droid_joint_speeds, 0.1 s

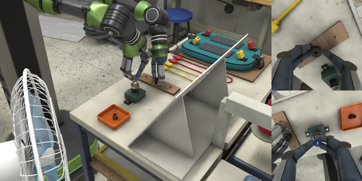R joints -26 42 39 38 -64 108, 637 118 101, 0 0 -100, -7 -100 0, 11, tips 0 -15 145, 12 13 146, -12 13 146. L joints 7 21 62 32 -56 126, 644 238 33, 0 0 -100, 81 -59 0, 32, tips 0 25 146, 12 -24 147, -12 -24 147. Torso joints 790. Base. Camera 1241 -461 647, -58 56 -59, 70 72 -1

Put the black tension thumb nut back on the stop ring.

[-0.01, 0.00, -0.01, 0.00, 0.01, 0.00, 1.00, 0.000, 0.000, 0.000, 0.000, 0.000, 0.000, 0.000, 0.000, 0.000, -0.01, 0.00, -0.02, 0.00, 0.02, -0.01, 0.74, 0.000, 0.000, 0.000, 0.000, 0.000, 0.000, 0.000, 0.000, 0.000, 0.000, 0.000, 0.000, 0.00]
